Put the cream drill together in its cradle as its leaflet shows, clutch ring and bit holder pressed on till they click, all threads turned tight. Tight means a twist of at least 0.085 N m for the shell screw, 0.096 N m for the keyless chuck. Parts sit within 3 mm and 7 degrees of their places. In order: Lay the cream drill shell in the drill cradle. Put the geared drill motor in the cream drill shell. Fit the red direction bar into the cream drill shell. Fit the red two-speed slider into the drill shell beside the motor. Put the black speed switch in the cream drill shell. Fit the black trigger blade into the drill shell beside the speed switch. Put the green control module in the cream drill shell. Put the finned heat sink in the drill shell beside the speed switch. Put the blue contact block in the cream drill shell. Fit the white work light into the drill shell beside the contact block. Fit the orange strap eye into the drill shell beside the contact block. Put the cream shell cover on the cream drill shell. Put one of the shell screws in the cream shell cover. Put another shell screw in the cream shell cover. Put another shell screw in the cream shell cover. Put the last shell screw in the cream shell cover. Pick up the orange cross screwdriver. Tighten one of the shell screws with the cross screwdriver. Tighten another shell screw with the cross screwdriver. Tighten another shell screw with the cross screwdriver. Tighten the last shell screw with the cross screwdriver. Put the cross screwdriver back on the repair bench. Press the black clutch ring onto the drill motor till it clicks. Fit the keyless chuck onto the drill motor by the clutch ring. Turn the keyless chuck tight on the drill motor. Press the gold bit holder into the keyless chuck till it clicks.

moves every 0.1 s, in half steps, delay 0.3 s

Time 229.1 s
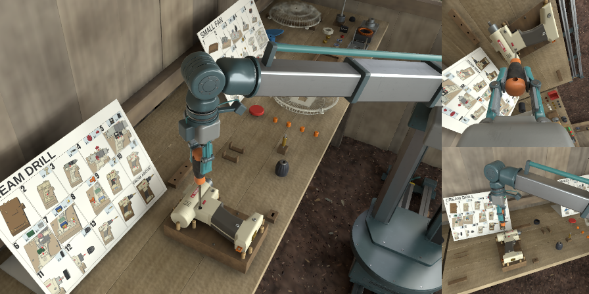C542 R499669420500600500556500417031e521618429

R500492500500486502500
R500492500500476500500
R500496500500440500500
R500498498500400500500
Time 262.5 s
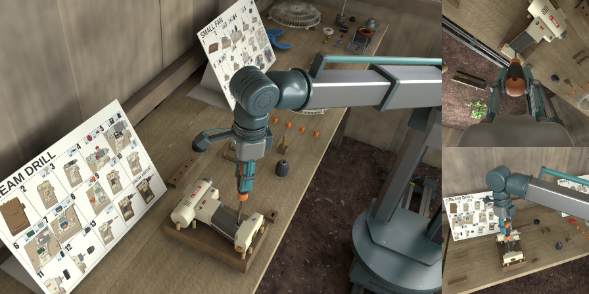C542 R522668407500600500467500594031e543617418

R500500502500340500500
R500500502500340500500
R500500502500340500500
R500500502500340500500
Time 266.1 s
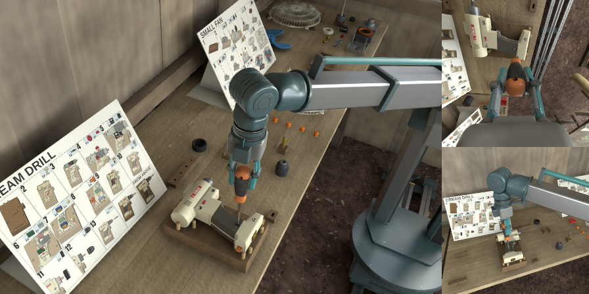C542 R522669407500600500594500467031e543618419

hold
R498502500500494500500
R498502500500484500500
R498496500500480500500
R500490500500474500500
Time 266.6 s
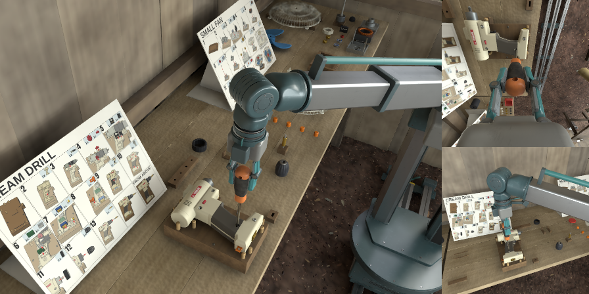C542 R522669407500600500591500458031e543618419

R500488500500446500500
R500486500500410500500
R500486498500382500500
R500486498500368500500
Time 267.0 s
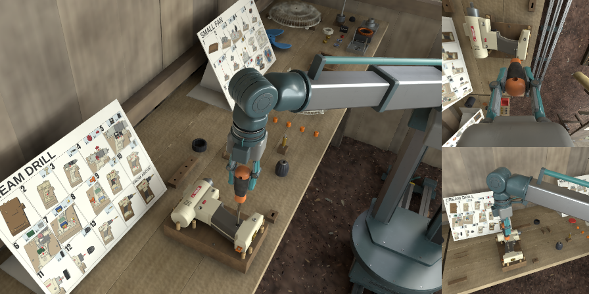C542 R522669407500600500594500466031e543618419

R502484498500366500500
R504486501500364500500
R506490501500364500500
R508494501500364500500
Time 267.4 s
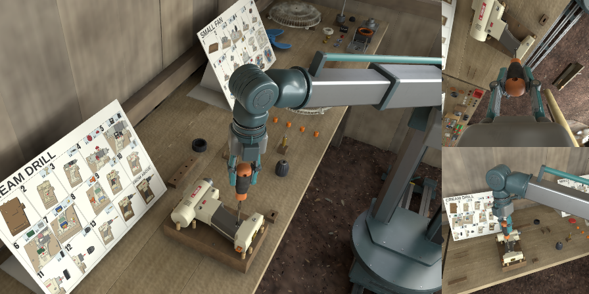C542 R522667407500600500598500520031e543616418

R509498504500364500500
R513498505500362500500
R515500507500362500500
R517498507500362500500
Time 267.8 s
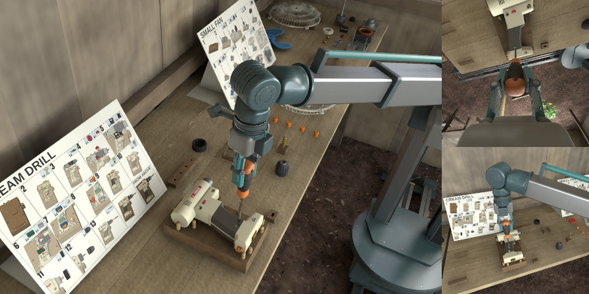C542 R522665407500600500558500582031e544614418

R517500507500364500500
R517498507500364500500
R517500507500364500500
R517500509500362500500
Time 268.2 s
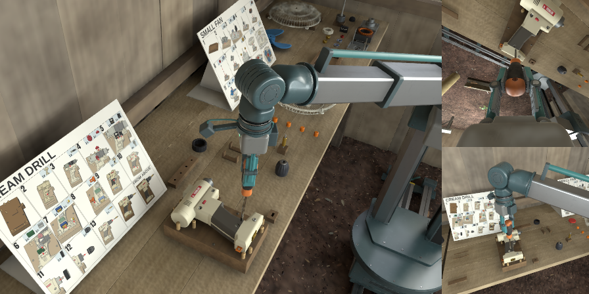C542 R525665408500600500485500599031e546614419

R519500510500362500500
R517498509500362500500
R517498509500364500500
R517498509500364500500
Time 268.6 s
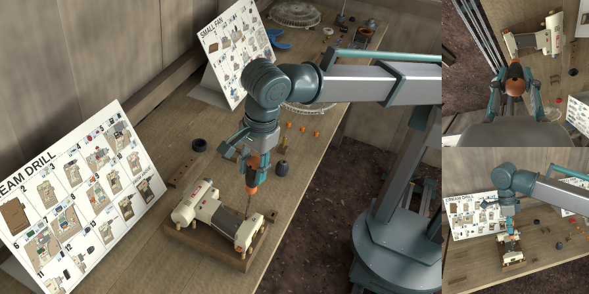C542 R527665409500600500421500562031e549614421

R515500509500364500500
R515500509500362500500
R511502506500362500500
R509502506500362500500
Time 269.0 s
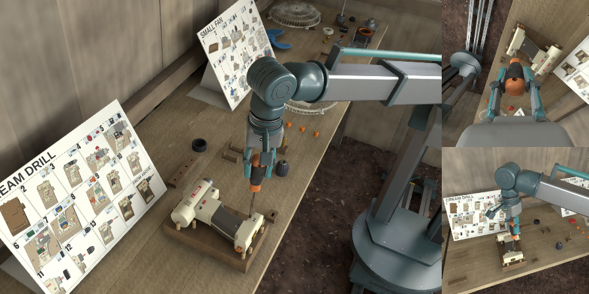C542 R530665411500600500400500491031e551614422

R507502503500364500500
R504504503500364500500
R502502502500364500500
R500502500500370500500
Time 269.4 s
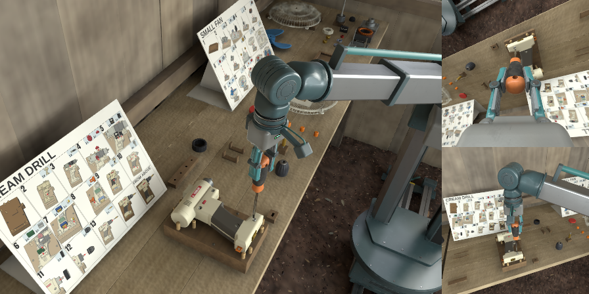C542 R532665412500600500434500425031e553615423

R500500500500404500500
hold
hold
hold
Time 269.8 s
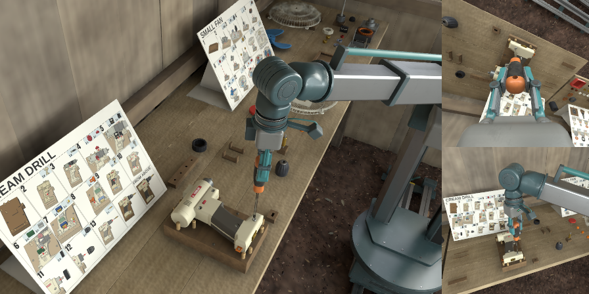C542 R532665412500600500503500400031e554615423

hold
hold
hold
hold
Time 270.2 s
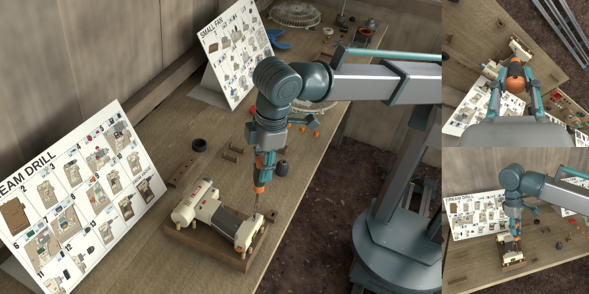C542 R533665412500600500526500404031e554615423

hold
R500502500
R500504500
R500510500
R500514498498498500500
R500514498
R500512500500506500500
R500510500500546500500
R500510500500592500500
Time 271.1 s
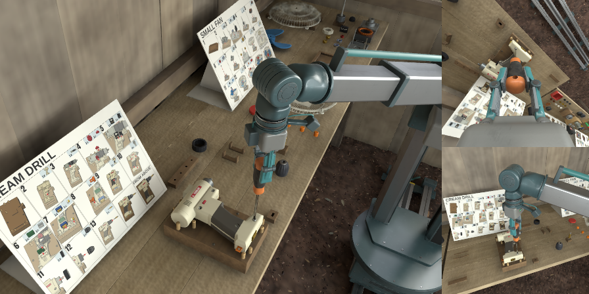C542 R533667412500600500527500404031e554616423

R500510500500628500500
R500510500500646500500
R500510498500650500500
R500510498500652500500
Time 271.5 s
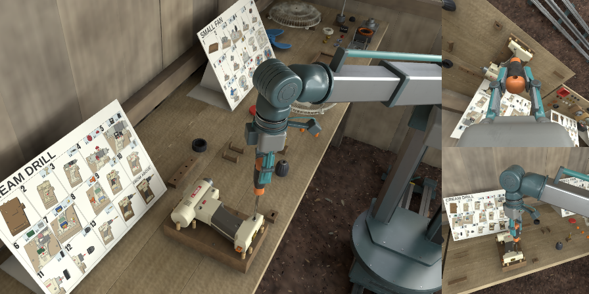C542 R533667412500600499508499400031e554617424

R500510498500652498500
R498510498500654498500
R498510498500654498500
R500510498500652498500
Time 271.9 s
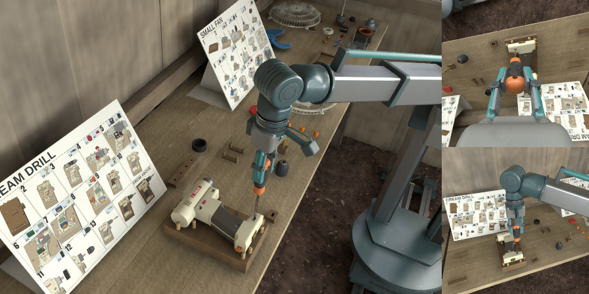C542 R533667412499600499434499425031e555617424

R500510498500652500500
R500510498500652500500
R498510498500654500500
R498510500500654498500
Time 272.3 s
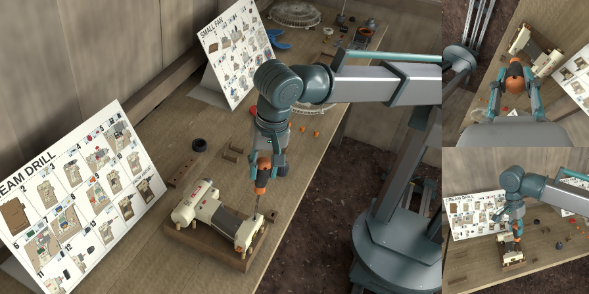C542 R533667412500600500400500499031e554617423

R498510500500652498500
R498510500500652498500
R498510500500652500500
R498510500500652500500
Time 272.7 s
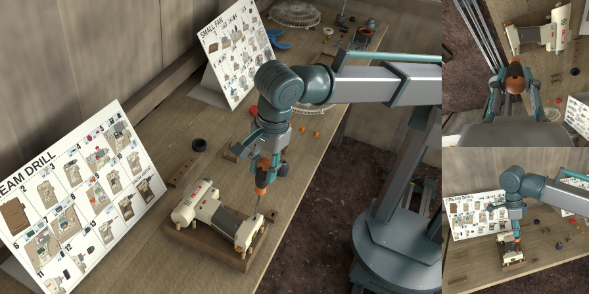C542 R533667412499600500432500574031e555617423

R498510500500652500500
R498510500500654500500
R498510500500654500500
R498510500500654500500
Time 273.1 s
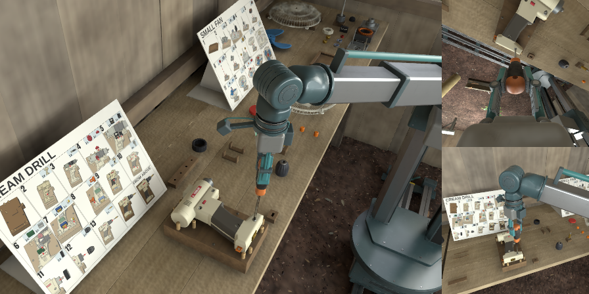C542 R533667412500600500509500600031e554617423

R498510500500652500500
R498510500500652500500
R500510500500652500500
R500510500500652500500
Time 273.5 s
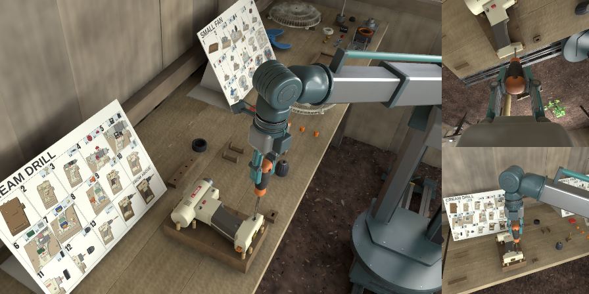C542 R533667412500600500574500568031e554617423

R500510500500652500500
R500510500500646500500
R498510500500608500500
hold
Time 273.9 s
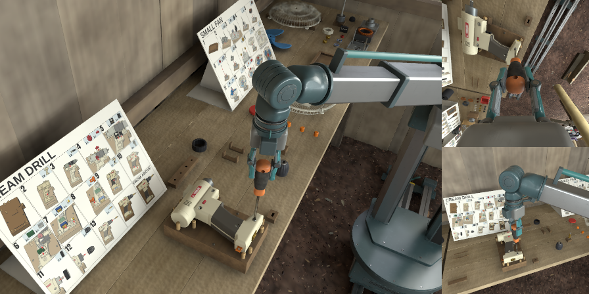C542 R533667412500600500598500480031e554617423

R498510500
hold
hold
hold
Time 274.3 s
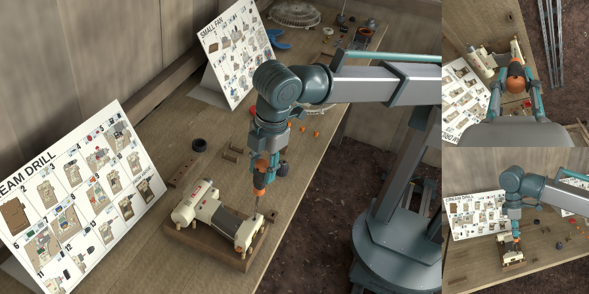C542 R533667412500600500568500427031e554617423

R498506500500492500500
R498502500500482500500
R498496500500478500500
R500490500500474500500
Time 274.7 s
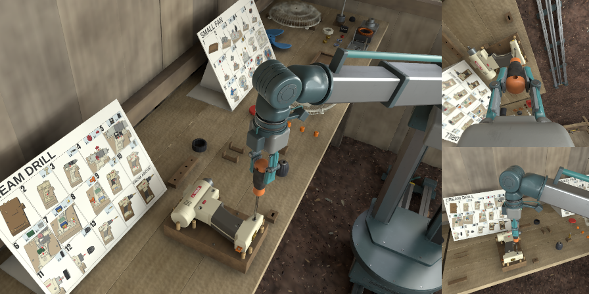C542 R533667412500600500564500423031e554617423

R500488500500446500500
R500490500500410502500
R500494498500382500500
R500494498500368500500
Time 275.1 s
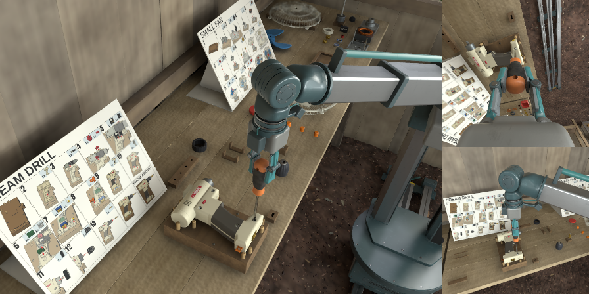C542 R532667412501600500573499432031e554616423

R500494498500364500500
R500494500500362500500
R500496500500362500500
R500498500500362500500
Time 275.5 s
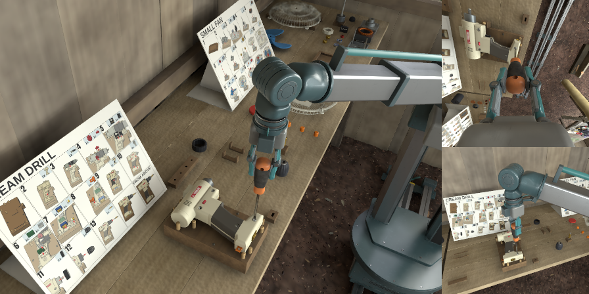C542 R532665412500600500599500487031e554615423

R502498500500362500500
R502500498500362500500
R502500498500362500500
R500500500500362500500
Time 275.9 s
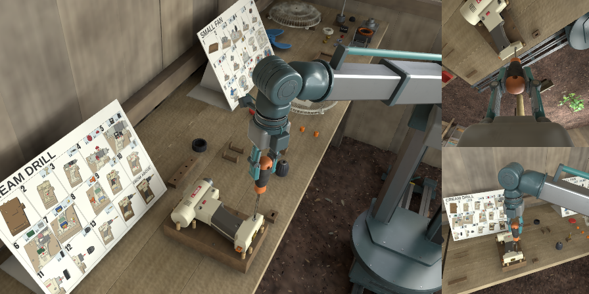C542 R532665412500600500580500559031e554615423

R500500500500362500500
R500500500500362500500
R502500500500362500500
R502500500500362500500
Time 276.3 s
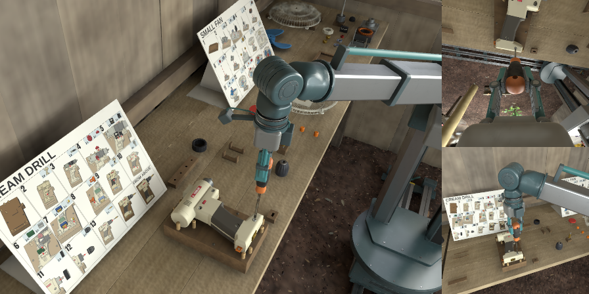C542 R533665412500600500517500599031e554615423

R502500500500362500500
R500498502500362500500
R500498502500362500500
R500498502500362500500
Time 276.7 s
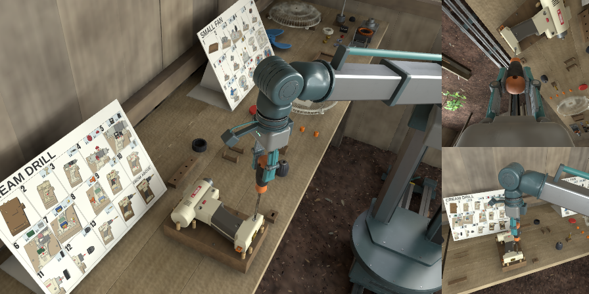C542 R533665412500600500452500588031e554615423

R500500500500362500500
R500500500500362500500
R500500500500362500500
R500500500500362500500
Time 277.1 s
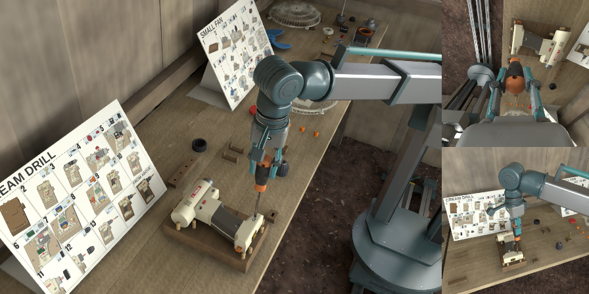C542 R533665412500600500402500521031e554615423

R500500502500362500500
R500502502500362502500
R500504502500362502500
R500504500500360500500
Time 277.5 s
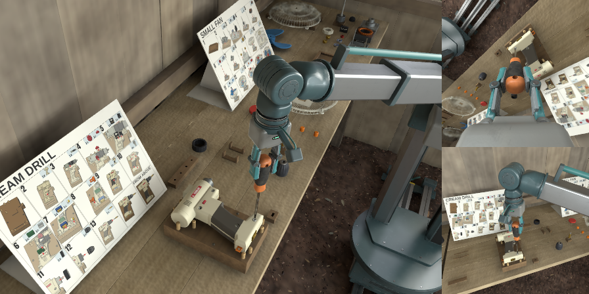C542 R533665412500600500415500448031e554615423

R498502500500360500500
R498502500500368500500
R498500500500404500500
R500500500
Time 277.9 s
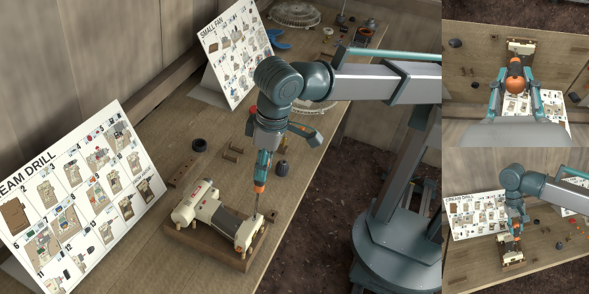C542 R533665412500600500475500403031e554615424

hold
R500500500500494500500
hold
hold
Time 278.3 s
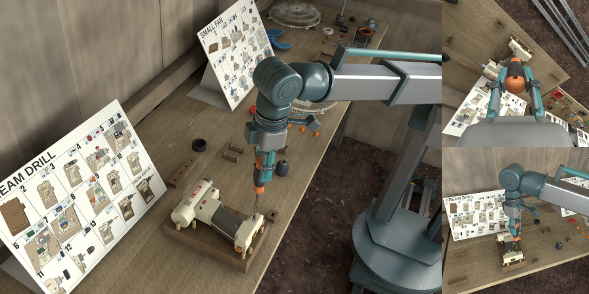C542 R533666412500600500524500403031e554615423

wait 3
R500500500
R500504500
R500508500
R500512500
R500512500
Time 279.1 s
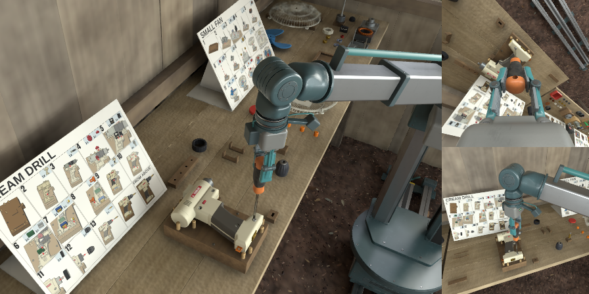C542 R532666412500600500527500404031e554615423

R502510500500508500500
R500508500500546500500
R500508500500592500500
R500508500500628500500
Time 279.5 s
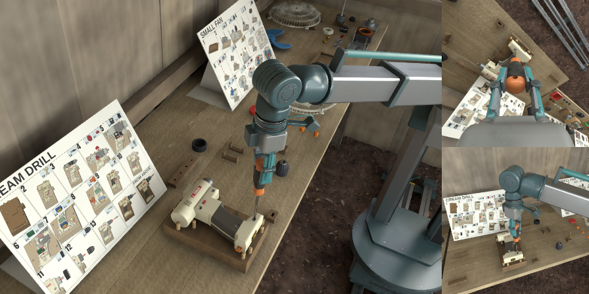C542 R533667412500600500527500404031e554617423

R500508500500646500500
R500508500500650500500
R500508498500652500500
R500508498500652498500
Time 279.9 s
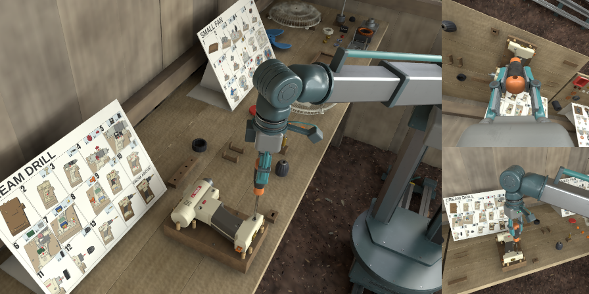C542 R533667412500600499480499402031e554617424

R500506498500652498500
R500506498500652500500
R500506498500652500500
R500506498500654500500
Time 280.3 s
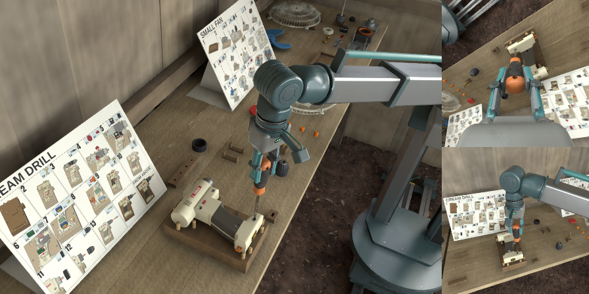C542 R533667412500600500414499449031e555617424

R500506500500654500500
R498506500500652500500
R498506500500652500500
R498506498500652500500
